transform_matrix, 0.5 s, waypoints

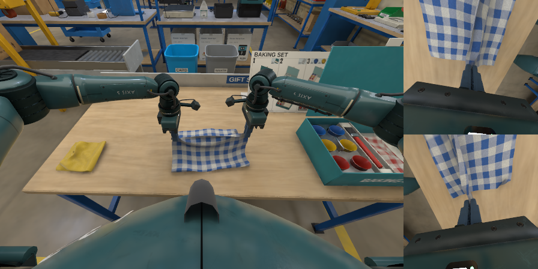R 495 -176 115, -7 1 -100, 100 4 -7, 3. L 481 101 107, -8 -1 -100, -100 2 7, 2. Base. Head 0 49. Camera 107 0 550, 66 0 -75, 0 -100 0
right matrix: -0.040 0.997 -0.072 0.495 0.999 0.041 0.008 -0.176 0.010 -0.071 -0.997 0.115; gripper: 0.003
left matrix: -0.015 -0.997 -0.075 0.481 -1.000 0.016 -0.009 0.101 0.010 0.075 -0.997 0.107; gripper: 0.002
base: 0.000 0.000 0.000
head: 0.000 0.851

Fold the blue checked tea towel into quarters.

right matrix: -0.040 0.997 -0.061 0.541 0.999 0.040 0.008 -0.173 0.010 -0.061 -0.998 0.080; gripper: 0.005
left matrix: -0.014 -0.998 -0.065 0.527 -1.000 0.015 -0.010 0.104 0.011 0.065 -0.998 0.074; gripper: 0.000
head: 0.003 0.851
